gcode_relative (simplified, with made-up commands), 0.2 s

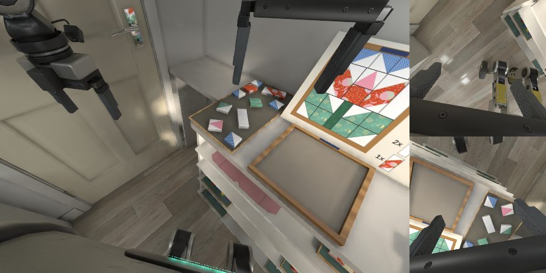R 337 -52 291, 0 0 -100, 0 100 0, 110. L 331 329 175, 0 0 -100, 0 -100 0, 110. Base. Head 11 50. Camera 116 15 401, 63 13 -76, 20 -98 0

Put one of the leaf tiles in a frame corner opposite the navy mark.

M100 (base) 0.0 0.0 -5.7
